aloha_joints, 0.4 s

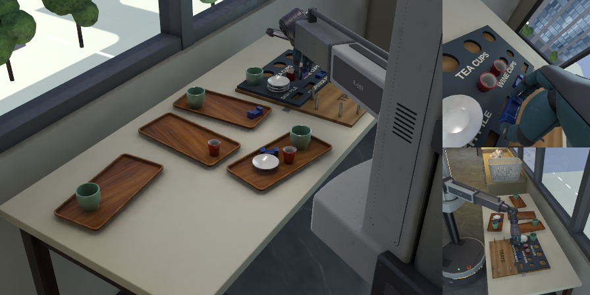R joints 15 84 215 -31 -62 59, 777 -273 908, 0 0 -100, 43 -91 0, 45, tips 15 16 122, 24 76 123, 6 76 123, -8 28 65, -17 31 56. Torso joints 680. Base. Camera -565 811 1755, 72 -42 -56, -51 -86 -2
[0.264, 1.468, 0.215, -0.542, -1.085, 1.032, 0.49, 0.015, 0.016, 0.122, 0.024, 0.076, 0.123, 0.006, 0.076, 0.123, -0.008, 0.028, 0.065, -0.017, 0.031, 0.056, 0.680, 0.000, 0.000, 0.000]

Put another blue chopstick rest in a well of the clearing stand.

[0.304, 1.431, 0.232, -0.551, -1.032, 1.023, 0.33, 0.016, 0.031, 0.119, 0.023, 0.069, 0.122, 0.006, 0.069, 0.122, -0.009, 0.029, 0.064, -0.016, 0.030, 0.058, 0.680, 0.000, 0.000, 0.000]
